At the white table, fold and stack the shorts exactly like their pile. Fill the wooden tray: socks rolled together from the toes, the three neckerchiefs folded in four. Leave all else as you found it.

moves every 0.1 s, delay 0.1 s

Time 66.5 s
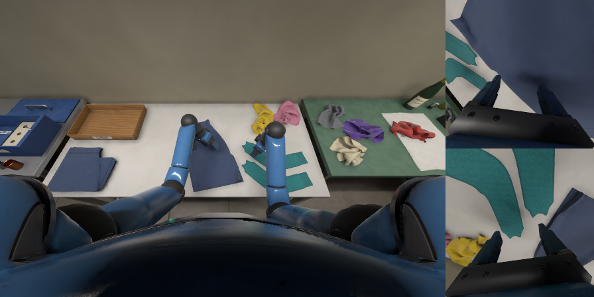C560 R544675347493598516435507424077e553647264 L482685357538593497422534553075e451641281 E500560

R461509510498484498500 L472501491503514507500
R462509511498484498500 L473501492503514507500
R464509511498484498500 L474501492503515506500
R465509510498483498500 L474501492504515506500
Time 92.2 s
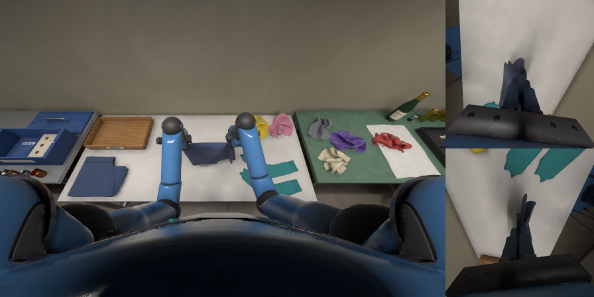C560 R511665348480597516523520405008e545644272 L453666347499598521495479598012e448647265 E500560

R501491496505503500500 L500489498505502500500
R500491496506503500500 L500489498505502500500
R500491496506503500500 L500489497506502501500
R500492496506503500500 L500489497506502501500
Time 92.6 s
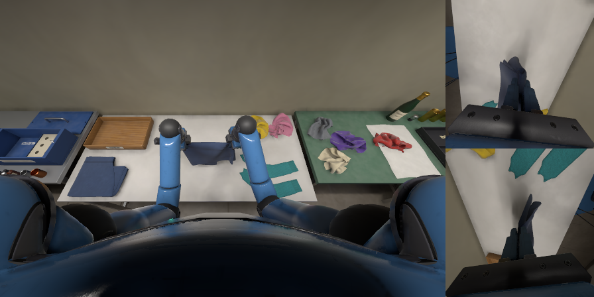C560 R511661347481595525518528406008e545646267 L453662346500596529498471596012e448648261 E500560

R500493496506503500500 L500491498505502500500
R501493497506503500500 L499492498505501500500
R500494499505503500500 L499493499505501501500
R500497499503502500500 L500496499503501501500
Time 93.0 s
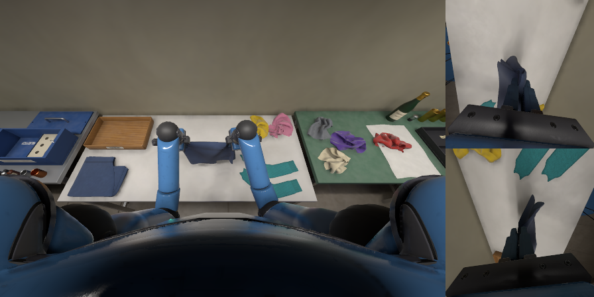C560 R511658346482593534514536408008e546647263 L452658346500593536500464593012e448648258 E500560

hold
hold
hold
L500499500
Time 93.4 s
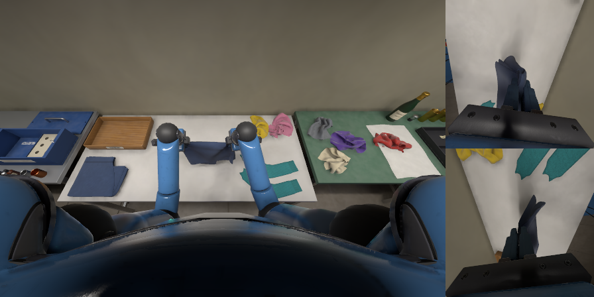C560 R511658345483592535514537408008e546647263 L453658345500593537501463593012e448648258 E500560

hold
L500499500501500500500
hold
hold
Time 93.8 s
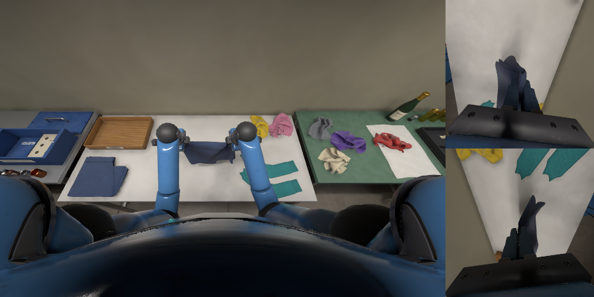C560 R511658345483592535514537408008e546647263 L453658346500593537501463593012e448648258 E500560

hold
hold
hold
hold
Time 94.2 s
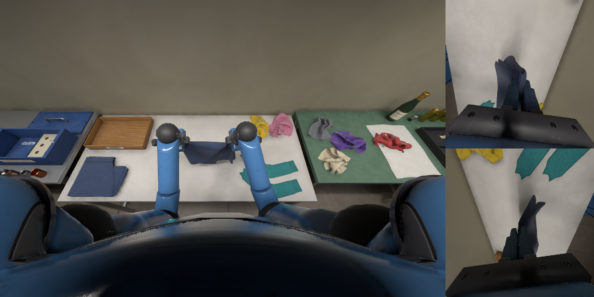C560 R511658345483592535514537408008e546647263 L453658346500593538501462593012e448648258 E500560

hold
hold
B500501500
B500505500
B499509500
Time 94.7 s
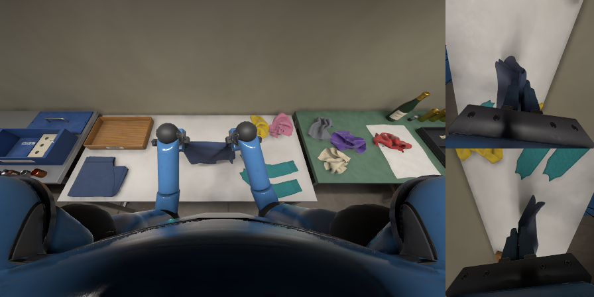C560 R511658345483592535514537408008e545647263 L452658346500593538501462593012e447648258 E500560

B498513500
B498517500
B498521500
B497524500
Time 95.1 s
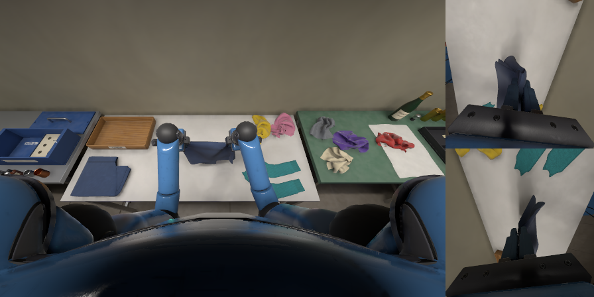C560 R511658345482592534514537408008e546647263 L452658346499593537501463593012e447648257 E500560

B497527500
B497531500
B496534500
B495538500
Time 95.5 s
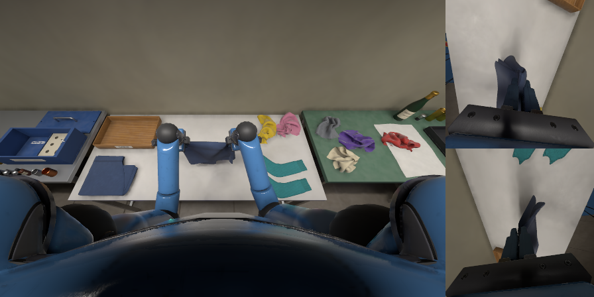C560 R510658345482592534514537408008e544647263 L452658346499593538501462593012e445648257 E500560

B495541500
B495543500
B495546500
B495548501
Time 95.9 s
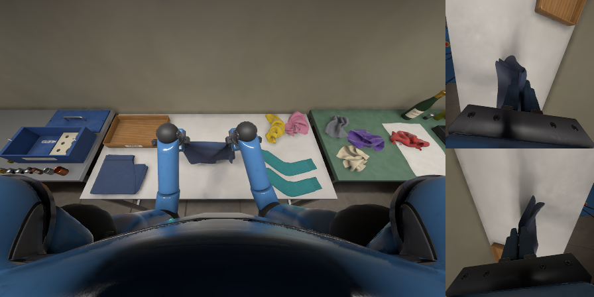C560 R511658346483592535514537408008e544647263 L453658346500593538501462593012e445648257 E500560

B494550500
B494552500
B494555500
B494555501
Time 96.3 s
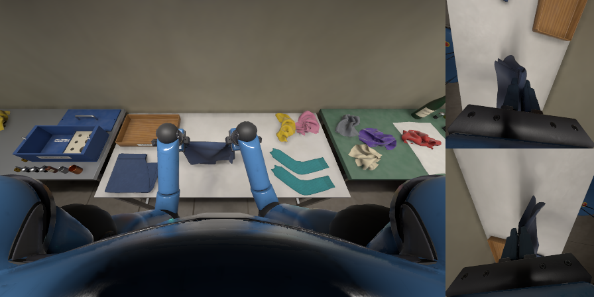C560 R511658345482592534514537408008e543647262 L452658346500593537501463593012e444648257 E500560

B494556500
B494557500
B493558500
B493558500
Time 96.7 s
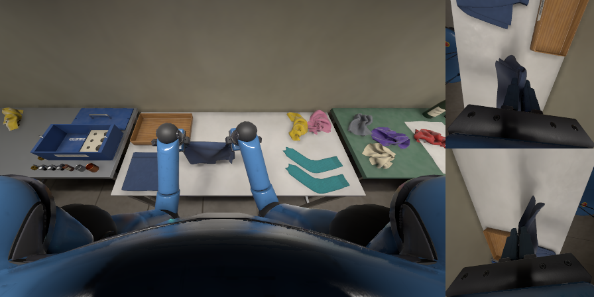C560 R511658345483592535514537408008e543647262 L453658346500593538501462593012e445648257 E500560

B493558500
B494558501
B494557501
B494556500
